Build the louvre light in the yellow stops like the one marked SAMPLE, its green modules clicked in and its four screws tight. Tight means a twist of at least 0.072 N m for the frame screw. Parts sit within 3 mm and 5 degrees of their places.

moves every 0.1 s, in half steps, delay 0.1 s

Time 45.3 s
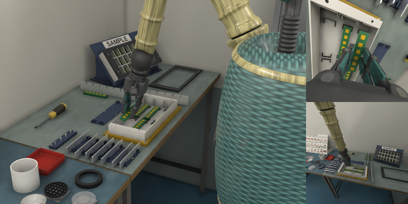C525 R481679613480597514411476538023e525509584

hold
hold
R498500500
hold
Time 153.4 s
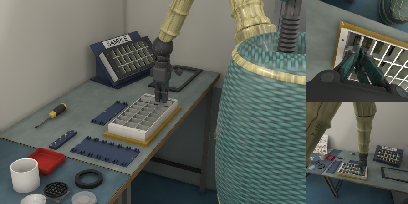C525 R513683650500600501459501409003e558517624

R500518498
R500506500
hold
hold
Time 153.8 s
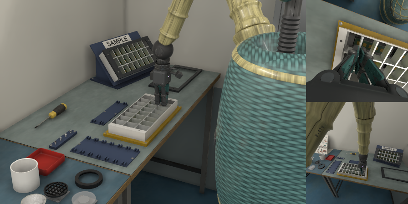C525 R513685650500600501459501409003e556518625

hold
R500500500
hold
hold
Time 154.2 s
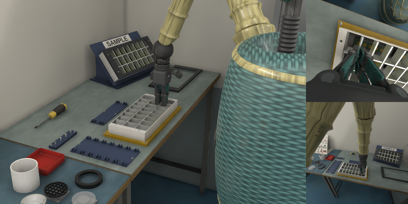C525 R513685650500600501459501409003e556518625

hold
R500500498500500500510
R500500498500500500507
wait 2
R500498500
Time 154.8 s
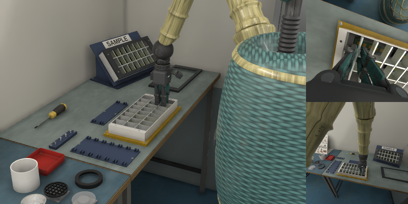C525 R513685650500600501459501409013e556518625

R500476500
R502446502500502500500
R512438530500522500500
R528452568500548500521
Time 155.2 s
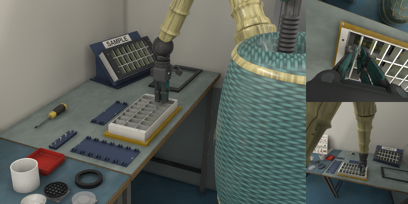C525 R513678651500600501456501410013e563513622

R537474595498564500500
R542494604498570500500
R529500572500550498500e502512516
R511498528502520498500
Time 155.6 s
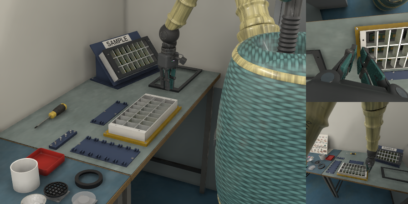C525 R522673672500600499419500442013e568515625

hold
hold
hold
hold
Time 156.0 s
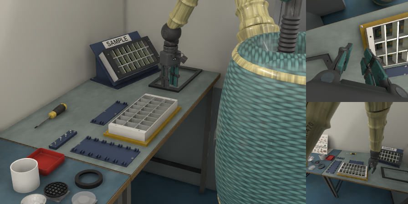C525 R522673672500600500418500443034e568515625

hold
hold
hold
R500498498
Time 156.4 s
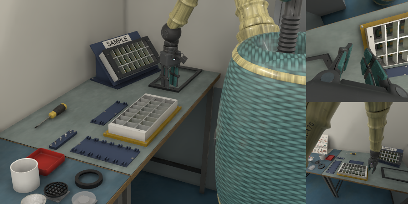C525 R522673673500600500418500443034e568515625

R500498498
hold
hold
R500498498500502500500
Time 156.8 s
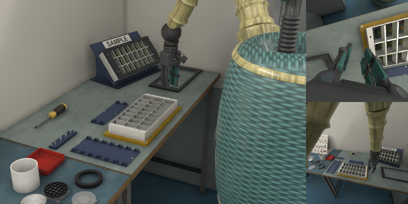C525 R522673672500600500418500443034e568515625

R502500500
R506504503498504498500
R512506503499508496500e484504500
R517510506497510496500e476504497
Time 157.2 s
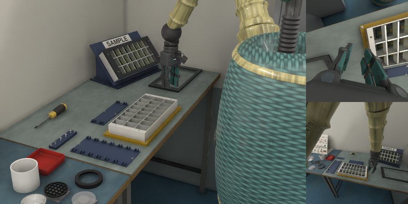C525 R524674673502600499415501447034e566515625

R523512509495514493500e470508498
R529512512495518491500e466510500
R531514514495520491500e460510501
R533516514495522491500e456514501
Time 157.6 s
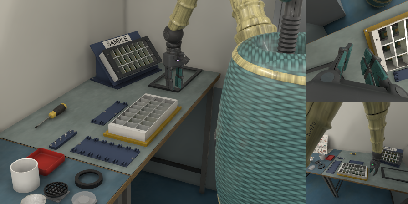C525 R529676676507600495410504457034e559517625

R536516517495526489500e450518500
R536514521495528489500e444522499
R534512522495528489500e440524499
R531512524497530492500e438528498
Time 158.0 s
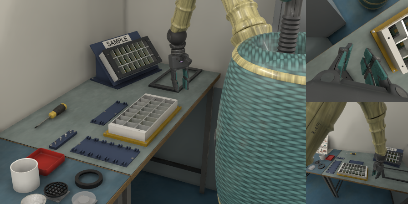C525 R537680680513599488403510477034e547522625

R531510526499532494500e438532498
R529510528499530494500e436536500
R522508533501530494500e436538500
R518506536502530496500e436542498
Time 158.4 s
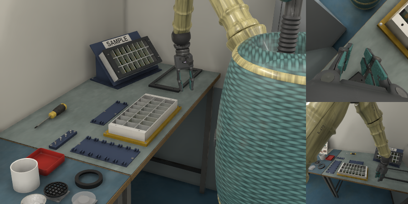C525 R543682687514598484401514500034e533529625

R513504538504528499500e438544496
R511502540506526501500e440544497
R507500541508526501500e442546497
R501498544508522501500e446546495
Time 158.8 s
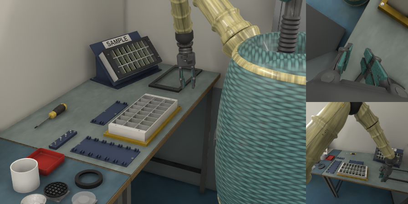C525 R545683697510598486404513524034e520539624

R497498544510520503500e450548496
R495498544509518505500e454546496
R493496541509514505500e458544497
R491496539509512505500e462540495
